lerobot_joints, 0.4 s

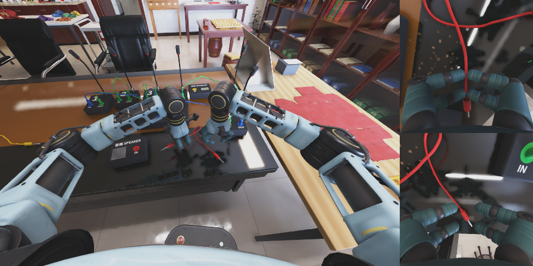R joints 72 20 -73 91 73 -101 142, 471 -38 58, 0 0 -100, 27 -96 0, 24, tips 19 -20 109, 19 20 109, -19 20 109, -19 -20 109. L joints 64 33 -66 101 70 -102 97, 464 114 38, 0 1 -100, -81 -58 0, 1, tips 19 8 109, 19 -9 109, -19 -8 109, -19 8 109. Torso joints 575. Base. Head 4 50. Camera 131 6 510, 64 4 -77, 7 -100 0
{"right_j1.pos": 72.3, "right_j2.pos": 19.8, "right_j3.pos": -72.7, "right_j4.pos": 91.3, "right_j5.pos": 73.0, "right_j6.pos": -101.2, "right_j7.pos": 141.7, "right_grip.pos": 22, "right_thumb_x.pos": 18.6, "right_thumb_y.pos": -20.1, "right_thumb_z.pos": 108.9, "right_index_x.pos": 18.6, "right_index_y.pos": 20.1, "right_index_z.pos": 108.9, "right_middle_x.pos": -18.6, "right_middle_y.pos": 20.4, "right_middle_z.pos": 108.9, "right_ring_x.pos": -18.6, "right_ring_y.pos": -19.9, "right_ring_z.pos": 109.2, "left_j1.pos": 63.9, "left_j2.pos": 32.8, "left_j3.pos": -66.3, "left_j4.pos": 101.0, "left_j5.pos": 69.6, "left_j6.pos": -102.4, "left_j7.pos": 97.0, "left_grip.pos": 0, "left_thumb_x.pos": 18.6, "left_thumb_y.pos": 7.9, "left_thumb_z.pos": 109.3, "left_index_x.pos": 18.6, "left_index_y.pos": -8.8, "left_index_z.pos": 109.4, "left_middle_x.pos": -18.6, "left_middle_y.pos": -8.2, "left_middle_z.pos": 109.1, "left_ring_x.pos": -18.6, "left_ring_y.pos": 8.1, "left_ring_z.pos": 109.0, "t1.pos": 574.8, "forward.pos": 0.0, "left.pos": 0.0, "turn_left.pos": 0.0, "pan.pos": 4.0, "tilt.pos": 50.0}

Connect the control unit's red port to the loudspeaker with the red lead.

{"right_j1.pos": 71.4, "right_j2.pos": 18.3, "right_j3.pos": -75.2, "right_j4.pos": 91.2, "right_j5.pos": 72.1, "right_j6.pos": -98.6, "right_j7.pos": 125.5, "right_grip.pos": 22, "right_thumb_x.pos": 18.6, "right_thumb_y.pos": -20.1, "right_thumb_z.pos": 108.9, "right_index_x.pos": 18.6, "right_index_y.pos": 20.2, "right_index_z.pos": 108.8, "right_middle_x.pos": -18.6, "right_middle_y.pos": 20.4, "right_middle_z.pos": 108.8, "right_ring_x.pos": -18.6, "right_ring_y.pos": -20.2, "right_ring_z.pos": 109.3, "left_j1.pos": 60.5, "left_j2.pos": 38.6, "left_j3.pos": -63.0, "left_j4.pos": 107.6, "left_j5.pos": 70.0, "left_j6.pos": -103.2, "left_j7.pos": 112.6, "left_grip.pos": 0, "left_thumb_x.pos": 18.6, "left_thumb_y.pos": 3.6, "left_thumb_z.pos": 106.2, "left_index_x.pos": 18.6, "left_index_y.pos": -1.7, "left_index_z.pos": 105.2, "left_middle_x.pos": -18.6, "left_middle_y.pos": -2.6, "left_middle_z.pos": 104.9, "left_ring_x.pos": -18.6, "left_ring_y.pos": 1.9, "left_ring_z.pos": 104.9, "t1.pos": 574.8, "forward.pos": 0.0, "left.pos": 0.0, "turn_left.pos": 0.0, "pan.pos": 4.2, "tilt.pos": 50.0}
